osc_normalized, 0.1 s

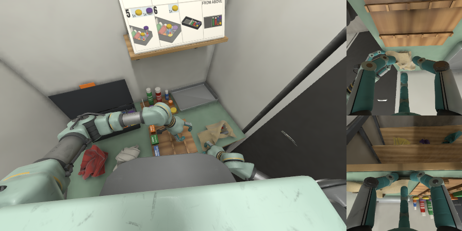R 320 -230 823, 53 13 -84, 19 94 27, 30, tips 0 -23 147, 20 11 146, -20 11 147. L 396 -94 935, 6 -50 -87, 80 54 -25, 43, tips 0 30 147, 26 -15 147, -26 -15 147. Base. Head -5 55. Camera 96 -8 1532, 57 -5 -82, -9 -100 0

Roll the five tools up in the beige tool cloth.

[0.000, -0.003, 0.005, 0.000, 0.000, 0.000, 0.56, 0.000, -0.013, 0.000, 0.000, 0.000, 0.000, -0.013, 0.006, 0.000, 0.000, 0.000, 0.000, 0.000, 0.000, 0.000, 0.39, 0.000, 0.000, 0.000, 0.000, 0.000, 0.000, 0.000, 0.000, 0.000, 0.000, 0.000, 0.000, 0.000, 0.000]
